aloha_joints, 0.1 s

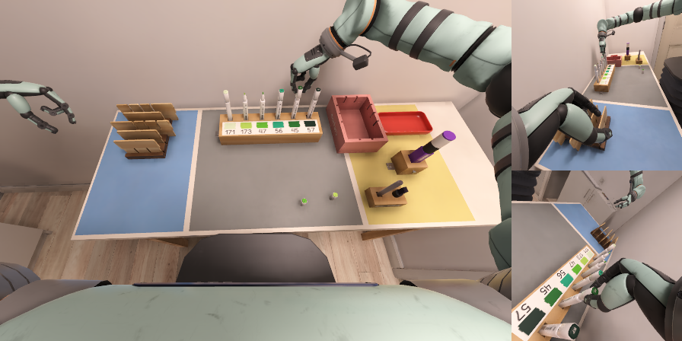R joints 84 51 -74 74 -80 74 100, 562 -121 165, 2 -1 -100, -2 100 -1, 4, tips 13 27 104, 14 49 105, 6 38 53. L joints 98 94 -120 75 -42 94 87, 408 438 205, -44 -36 -82, -64 76 1, 15, tips 13 -20 104, 13 -59 105, 6 -36 62. Torso joints 248. Base. Head 0 57. Camera 123 1 552, 43 0 -90, 0 -100 0
[1.718, 1.645, -2.091, 1.311, -0.731, 1.645, 1.518, 0.19, 0.013, -0.020, 0.104, 0.013, -0.059, 0.105, 0.006, -0.036, 0.062, 1.466, 0.889, -1.284, 1.294, -1.398, 1.292, 1.739, 0.04, 0.013, 0.027, 0.104, 0.014, 0.049, 0.105, 0.006, 0.038, 0.053, 0.248, 0.000, 0.000, 0.000, 0.000, 0.999]

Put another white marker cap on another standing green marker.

[1.718, 1.645, -2.091, 1.311, -0.731, 1.644, 1.518, 0.19, 0.013, -0.020, 0.104, 0.013, -0.059, 0.106, 0.006, -0.037, 0.062, 1.454, 0.883, -1.286, 1.289, -1.400, 1.279, 1.735, 0.00, 0.013, 0.037, 0.101, 0.015, 0.039, 0.101, 0.006, 0.038, 0.053, 0.248, 0.000, 0.000, 0.000, 0.000, 0.998]
